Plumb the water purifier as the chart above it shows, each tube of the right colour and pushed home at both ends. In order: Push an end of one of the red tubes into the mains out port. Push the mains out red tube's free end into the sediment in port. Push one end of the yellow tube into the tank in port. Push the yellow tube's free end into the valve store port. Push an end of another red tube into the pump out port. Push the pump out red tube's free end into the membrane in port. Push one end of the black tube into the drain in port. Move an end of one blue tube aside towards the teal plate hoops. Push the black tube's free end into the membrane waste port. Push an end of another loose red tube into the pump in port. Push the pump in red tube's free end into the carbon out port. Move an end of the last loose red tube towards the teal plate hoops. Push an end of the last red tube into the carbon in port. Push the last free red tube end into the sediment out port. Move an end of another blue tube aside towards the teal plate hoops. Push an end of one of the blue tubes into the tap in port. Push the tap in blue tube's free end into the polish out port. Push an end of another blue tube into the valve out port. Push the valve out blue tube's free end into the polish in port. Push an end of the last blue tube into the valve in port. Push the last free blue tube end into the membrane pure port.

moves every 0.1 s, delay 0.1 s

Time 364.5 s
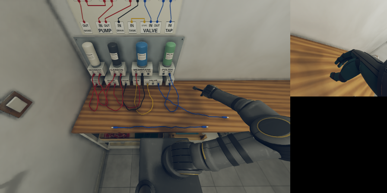C552 R614640367508597521570480569027t513520604i520559605m505558605e589563268 E500552

R545522472494483488500
R544522473494483489500
R544522473493483489500
R544522473493482489500
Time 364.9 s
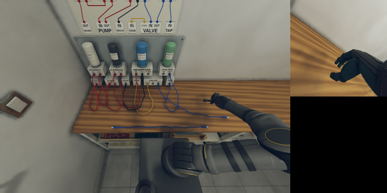C552 R631648356518597516549477584027t513520604i520559605m505558605e592567262 E500552

R544523472493482488500
R544523472494482488500
R542524473495483489500
R538524475497485490500
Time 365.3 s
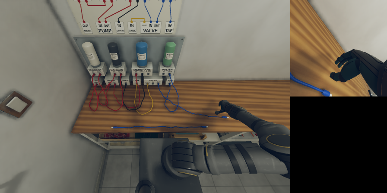C552 R648657346530595513524479595027t513520604i520559605m505558605e596572259 E500552

R530522480499488491500
R521517486500491493500
R512510493500495496500
hold
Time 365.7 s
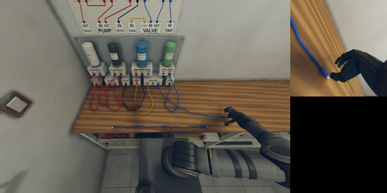C552 R660665338538591517505480598027t513520604i520559605m505558605e602583254 E500552

hold
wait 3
R499499501
R499499502
hold
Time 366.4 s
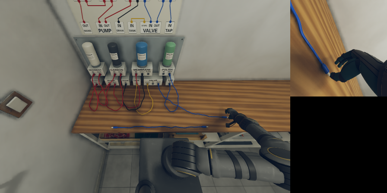C552 R661666337539591517503480598027t513520604i520559605m505558605e602585254 E500552

hold
hold
R496506501500502500500t500502500i500498500m500498500
R493512502500505500500t500504499i500497499m500497499
R491516502500506500500t501516496i499492498m500492497
